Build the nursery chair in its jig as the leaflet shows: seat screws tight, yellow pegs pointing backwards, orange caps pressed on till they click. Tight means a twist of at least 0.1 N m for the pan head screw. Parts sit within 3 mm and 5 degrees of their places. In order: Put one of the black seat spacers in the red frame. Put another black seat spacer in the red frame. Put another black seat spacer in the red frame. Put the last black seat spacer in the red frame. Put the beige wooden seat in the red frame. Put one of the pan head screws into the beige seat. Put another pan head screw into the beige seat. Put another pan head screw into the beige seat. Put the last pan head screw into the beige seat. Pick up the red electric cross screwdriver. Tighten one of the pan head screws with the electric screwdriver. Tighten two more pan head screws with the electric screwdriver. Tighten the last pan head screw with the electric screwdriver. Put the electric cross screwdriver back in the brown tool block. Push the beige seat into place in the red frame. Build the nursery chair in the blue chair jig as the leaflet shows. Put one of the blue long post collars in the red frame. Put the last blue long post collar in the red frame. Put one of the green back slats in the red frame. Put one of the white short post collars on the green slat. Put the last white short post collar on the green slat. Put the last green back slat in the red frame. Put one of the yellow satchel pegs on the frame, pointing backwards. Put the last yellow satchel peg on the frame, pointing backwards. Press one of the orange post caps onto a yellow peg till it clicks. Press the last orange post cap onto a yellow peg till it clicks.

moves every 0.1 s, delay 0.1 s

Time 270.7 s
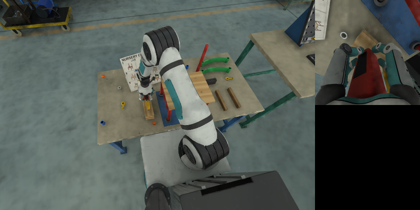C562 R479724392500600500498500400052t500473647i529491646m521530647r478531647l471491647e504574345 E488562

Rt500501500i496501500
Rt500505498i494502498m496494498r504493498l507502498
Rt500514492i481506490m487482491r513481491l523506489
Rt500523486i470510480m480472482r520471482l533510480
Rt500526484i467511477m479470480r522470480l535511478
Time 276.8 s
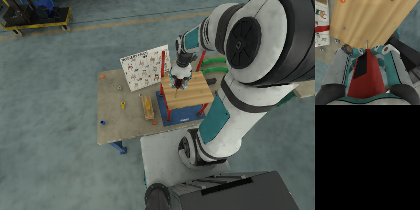C562 R531653370503600501480502402044t500477646i524492645m520527646r481528646l473492646e538527290 E488562

R501506500
R501504499
R501503499
R501502499
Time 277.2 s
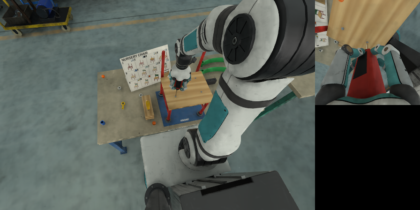C562 R531656370503600501479502402044t500477646i524492645m520527646r481528646l473492646e538528292 E488562

R501502499
R501502499i467504478m481473482r514470482l535510477
R501504499
R501505499
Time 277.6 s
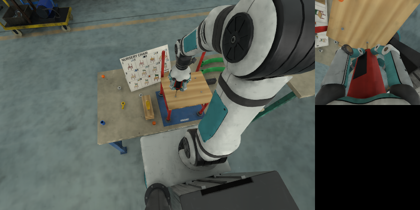C562 R531657371503600502479502402044t500477646i524492645m520527646r481528646l473492646e538528293 E488562

hold
R501505499
hold
R501505499t501525485m482473483r514471483
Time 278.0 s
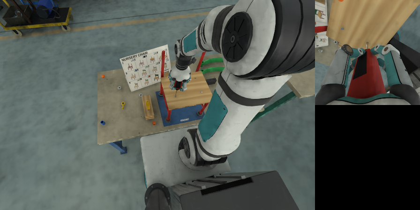C562 R531657371503600501480502402044t500476646i524492645m520526645r481528645l473492646e538528294 E488562

hold
hold
Rt501525485i467505479m481474483r512470483l535509477
hold
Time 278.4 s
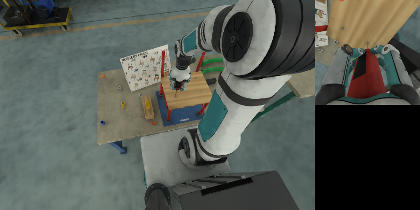C562 R530657371503600502481502402044t500476646i524491645m521525645r483529645l473493646e538528294 E488562

Rt501525485m479476484r510468484l536506477
Rt501525485i468508479m477477484r508467484
Rt501526485i468509479m477478484l537504477
R502503498500500499500t501526484r507467483
R502502498500497499500t501526484m477478484l537504476
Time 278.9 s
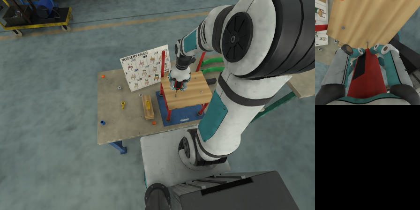C562 R530657371502600502482502402044t500476646i524490645m522525645r484529645l473494645e538528294 E488562

R502500499500496500500t501526484i468509479r507467483l537504476
R501499499500497500500t501526484r507467483l536504477
R501499499500499500500t501526484
Rt501526484
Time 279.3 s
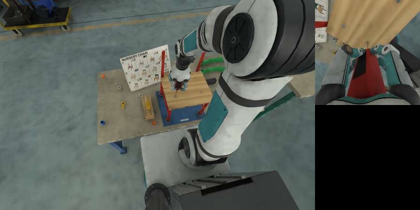C562 R530657370502600502489502401044t500476646i524491645m521526645r482528645l473492646e538528293 E488562

Rt501526484
Rt501526484
R501499499500501500500t501526484i468508479m479477484
R501499499500499500500t501526484r508468484
R501499499500497500500t501526484
R501499499500498500500t501526484r508468484
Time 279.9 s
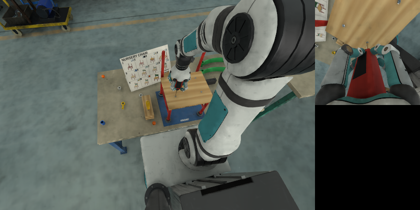C562 R530657370503600502491502400044t500476646i524492645m520526645r481527645l473491646e538528293 E488562

Rt501526484
Rt501526484
Rt501526484
Rt501526484
R501499499500499500500t501526484m481477484
R501499499500497500500t501526484i468506479l536507477
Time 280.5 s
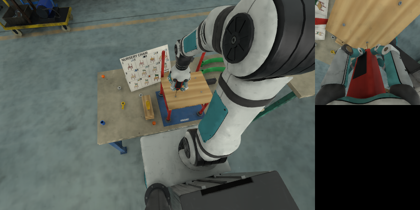C562 R530657370503600502494502400044t500476646i524492645m519527645r480527646l473491646e538528293 E488562

Rt501526484
Rt501526484m482476485r510470484
Rt501526484l536508477
Rt501526484i467505479m483475485
Rt501526484l536509477
R501498500t501526484i467504479r511470484
R501497500t501526484
R501496499t501526484m484475485
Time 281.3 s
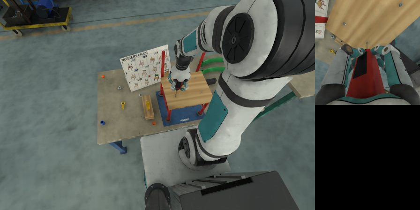C562 R531657370503600502497502400044t500476646i524493645m518527646r479526646l473490646e538528293 E488562

R501495499
R501498499
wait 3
Rt501526484i467503479m485475485r511471484l536510476
hold
hold
R501498499500498500500
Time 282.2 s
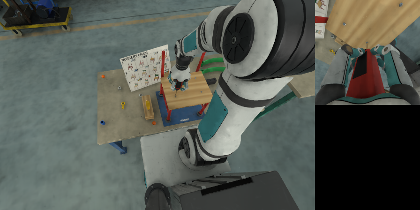C562 R531657370503600502497502400044t500476646i524492645m518527646r479526646l473490646e538528293 E488562

R500498499500495500500
R500497499500496500500
R500496499500498500500t501526484i466502479r512472485l536511476
R500495499
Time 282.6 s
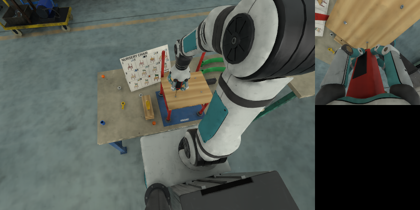C562 R530657370503600502502502400044t500476646i524492645m518527646r479526646l473490646e538528292 E488562

R501495499500499500500
R501495499
R501494499t501526483i466501478m486474485
hold
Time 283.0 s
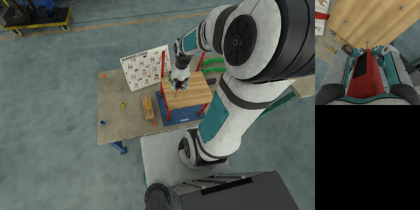C562 R530655370503600502503502400044t500476646i524492645m518527646r479526646l473490646e538528291 E488562

R501497500
hold
hold
hold
hold
